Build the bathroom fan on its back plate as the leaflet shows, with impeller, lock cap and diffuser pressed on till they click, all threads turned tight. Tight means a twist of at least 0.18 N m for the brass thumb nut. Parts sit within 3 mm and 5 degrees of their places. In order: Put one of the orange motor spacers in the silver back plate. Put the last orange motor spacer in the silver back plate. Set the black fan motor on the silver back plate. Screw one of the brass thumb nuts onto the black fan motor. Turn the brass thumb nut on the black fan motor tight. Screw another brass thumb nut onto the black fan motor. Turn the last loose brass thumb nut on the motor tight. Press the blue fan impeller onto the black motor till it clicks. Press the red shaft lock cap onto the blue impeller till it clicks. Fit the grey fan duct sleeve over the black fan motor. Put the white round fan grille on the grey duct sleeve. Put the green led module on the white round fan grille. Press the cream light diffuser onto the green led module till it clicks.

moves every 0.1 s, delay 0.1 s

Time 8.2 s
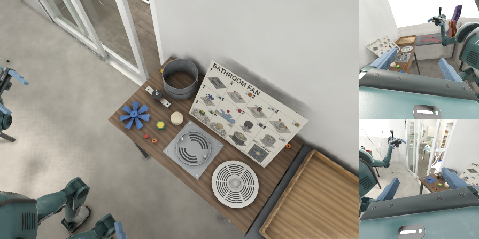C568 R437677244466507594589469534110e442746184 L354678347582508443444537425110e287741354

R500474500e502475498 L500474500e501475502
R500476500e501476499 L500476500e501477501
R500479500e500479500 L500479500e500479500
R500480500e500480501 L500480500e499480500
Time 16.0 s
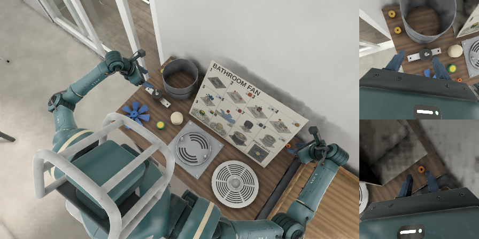C568 R611755324478589539588501548034e578718244 L457735397544588517536500407071e371718358

hold
hold
hold
R500505504
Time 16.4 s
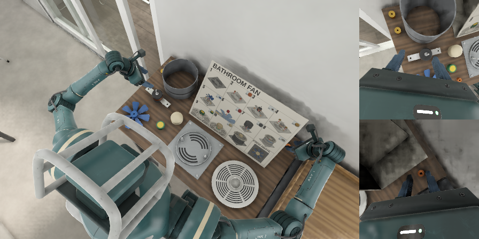C568 R610756325479590539588500548034e577719245 L457735397544588517536500407071e371718358

R499510506
R499514506501500501500
R500516504
R500514503
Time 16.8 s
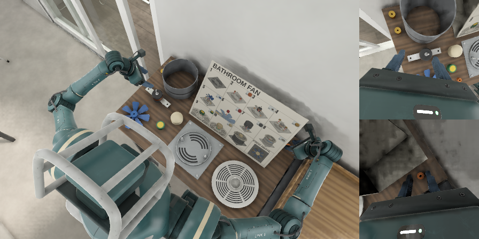C568 R610761327478589540588501548034e576720247 L457735397544588517536500407071e371718358

R500511501
hold
hold
hold
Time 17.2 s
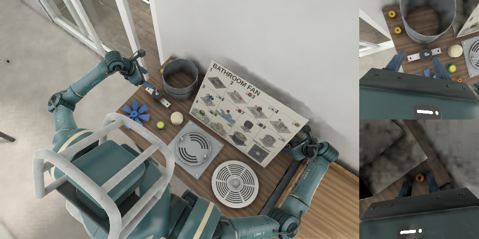C568 R610765328478589540588501548034e576721247 L457735397544588517536500407071e371718358

R501500500500500500466
hold
hold
hold
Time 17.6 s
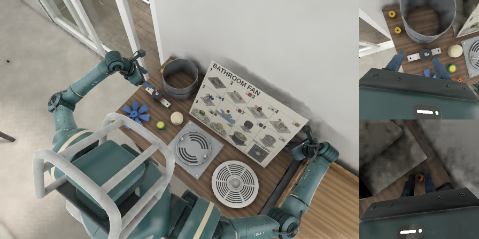C568 R610765328478589540588501548019e576721248 L457735397544588517536500407071e371718358

hold
hold
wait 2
R500493498e499501499
R500486496
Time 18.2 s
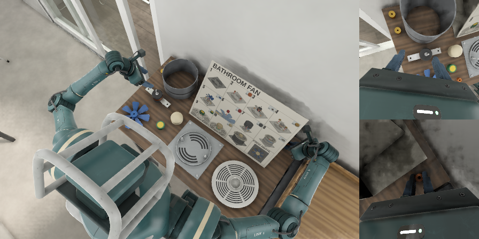C568 R610763327478589540588500548018e576721247 L457735397544588517536500407071e371718358

R500482492
R501480488
R500480476
R498481465
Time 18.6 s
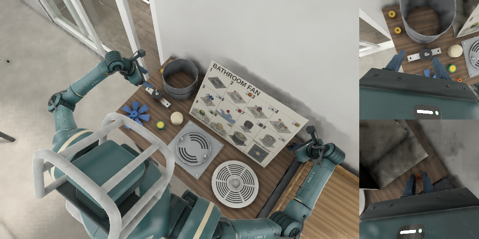C568 R611755321478589540588500548018e577719241 L457735397544588517536500407071e371718358

R491483457
R481487457
R473492463e491488450
R469495470500498501500e491480454
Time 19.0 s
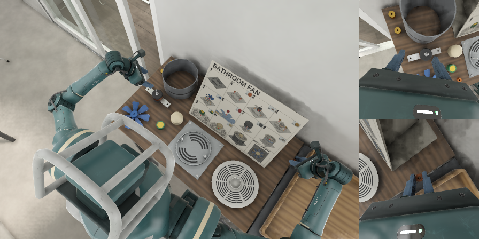C568 R604749303479589540588500548018e576714220 L457735397544588517536500407071e371718358

R465497476500497501500e490480460
R460497480500496501500e486494469
R456499484500496501500e482509476
R452499490500495501500e483514483
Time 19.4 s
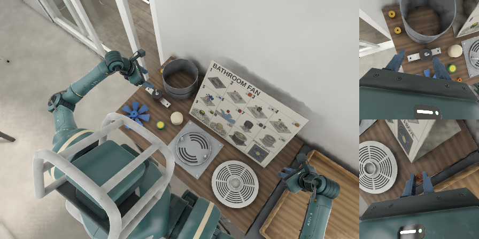C568 R588748293476589538585500553018e571711205 L457735397544588517536500407071e371718358

R449499498500494501500
R448500508500494501500
R449500516500494500500
R450500521500494500500
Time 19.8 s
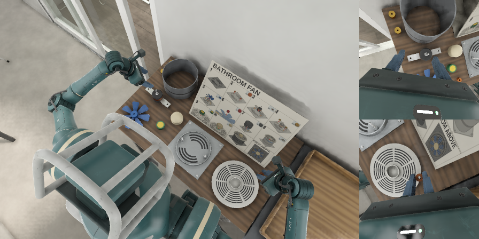C568 R565748294473589535580501560018e569713202 L457735397544588517536500407071e371718358

R451500524500495501500
R452500525501495501500e511509525
R452500525501494500500e506526533
R452500525501494500500
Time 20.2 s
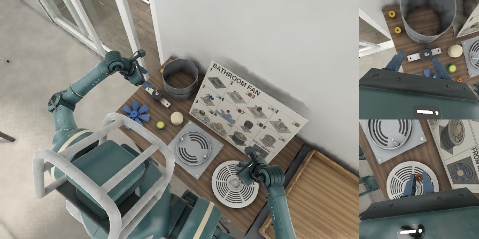C568 R543748303469589533575501567018e573717213 L457735397544588518536501407071e371718358

R452500525501495500500
R452501524500497500500
R456503522500498500500
R467508518
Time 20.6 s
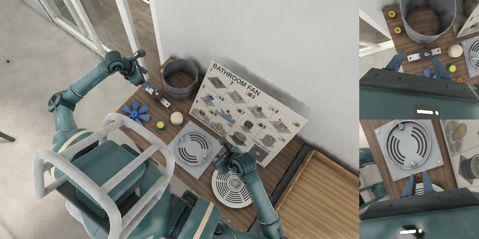C568 R523749312468589531571501570018e570731233 L457735397544588518536500407071e371718358

R479512513
R489512507
R496509503
hold
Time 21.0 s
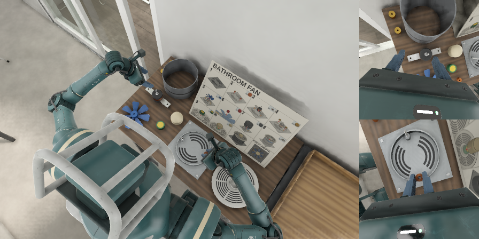C568 R517753315467589531571501570018e567735238 L457735397544588517536500407071e371718358

R500501501
hold
R500500500
hold
R500502499
R499504499
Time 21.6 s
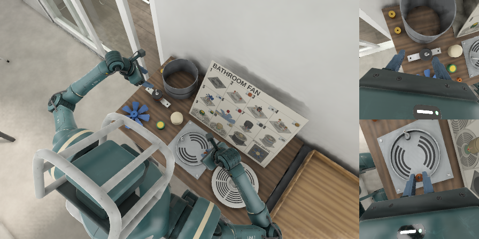C568 R517754315467589532571501570018e566735238 L457735397544588517536500407071e371718358

R499506499
R500508499
R500511499
R500512500
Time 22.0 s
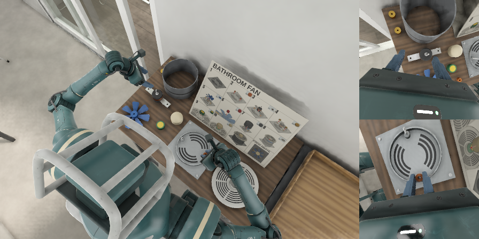C568 R516757315467589532571501571018e566736236 L457735397544588517536500407071e371718358

R500512500
R500510500
R500506500
hold
